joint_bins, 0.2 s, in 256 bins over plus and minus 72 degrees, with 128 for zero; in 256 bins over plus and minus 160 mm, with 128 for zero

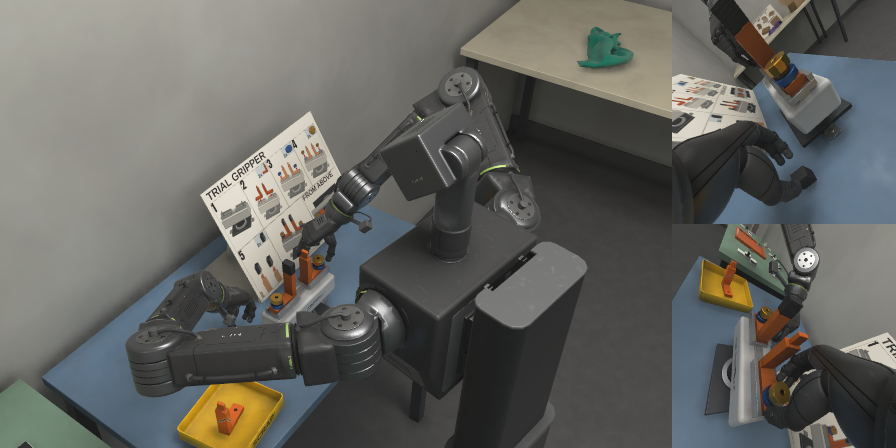R joints 116 36 -135 122 68 -21 36, 438 -59 901, 0 0 -100, 49 87 0, 31, tips 13 17 105, 20 60 105, 5 61 105, -8 34 53, -18 32 49. L joints 82 50 -107 99 108 -37 -46, 480 140 813, 0 0 -100, -17 98 0, 27, tips 12 -20 104, 20 -59 106, 5 -59 105, -8 -34 55, -18 -33 50. Torso joints 686. Base. Camera -456 753 2035, 55 -53 -65, -70 -71 -1

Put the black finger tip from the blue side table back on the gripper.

128 128 128 128 128 128 128 98 128 128 128 128 128 128 128 128 128 128 128 129 128 128 128 128 128 128 128 128 128 128 84 128 128 128 128 128 128 128 128 128 128 128 128 128 128 128 128 128 128 128
